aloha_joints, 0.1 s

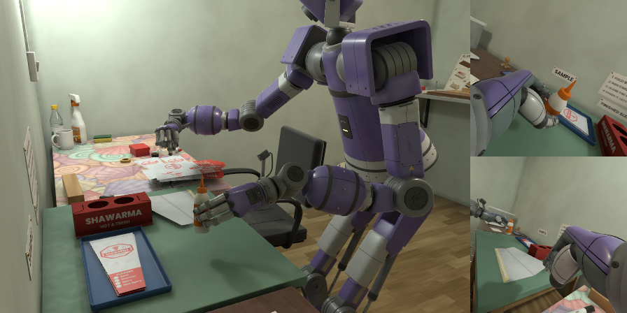R joints 52 38 2 57 109 -88 -71, 526 -302 112, 10 66 -74, 51 61 61, 0, tips 21 44 80, 18 47 124, 6 43 74, -10 40 67. L joints 12 13 -10 120 -35 -37 107, 515 189 101, 81 -39 -44, -52 -82 -24, 31, tips 14 -19 125, 21 -66 125, 4 -65 126, -13 -62 121. Torso joints 445. Base. Camera 675 989 458, -27 -92 -27, -96 29 -1
[0.206, 0.219, -0.177, 2.086, -0.617, -0.651, 1.869, 0.33, 0.014, -0.019, 0.125, 0.021, -0.066, 0.125, 0.004, -0.065, 0.126, -0.013, -0.062, 0.121, 0.916, 0.657, 0.031, 0.988, 1.894, -1.536, -1.245, 0.00, 0.021, 0.044, 0.080, 0.018, 0.047, 0.124, 0.006, 0.043, 0.074, -0.010, 0.040, 0.067, 0.445, 0.000, 0.000, 0.000]

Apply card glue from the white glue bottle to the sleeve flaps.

[0.214, 0.207, -0.147, 2.065, -0.587, -0.745, 2.026, 0.17, 0.014, -0.027, 0.124, 0.020, -0.062, 0.125, 0.004, -0.061, 0.125, -0.013, -0.061, 0.121, 0.916, 0.658, 0.031, 0.990, 1.894, -1.536, -1.244, 0.00, 0.021, 0.044, 0.080, 0.017, 0.048, 0.125, 0.006, 0.044, 0.075, -0.010, 0.040, 0.066, 0.445, 0.000, 0.000, 0.000]
